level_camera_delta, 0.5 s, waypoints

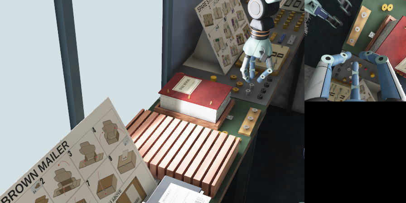R 351 754 1266, 0 100 -6, -87 3 50, 23, tips 0 -20 146, 17 10 146, -17 10 146. Base. Camera 894, 0 56 83, 100 0 0

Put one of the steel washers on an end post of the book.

R513547479507493500503t500499500i501501500m499501500
